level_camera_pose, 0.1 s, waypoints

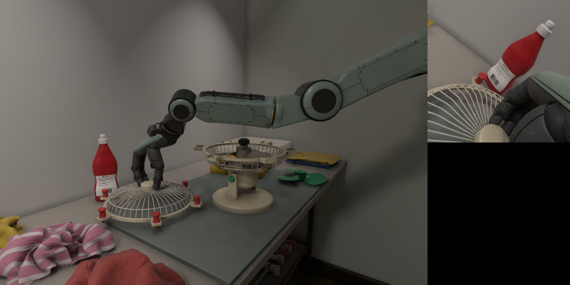R -191 251 739, -1 100 1, -80 -1 60, 38, tips 21 27 149, 31 85 150, 8 84 150, -13 51 67. Base. Camera 347, 0 17 98, 100 0 0
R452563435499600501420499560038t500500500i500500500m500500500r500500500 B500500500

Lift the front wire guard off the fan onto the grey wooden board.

R452563435499600501420498560024t502531491i497481495m500486496r500499501
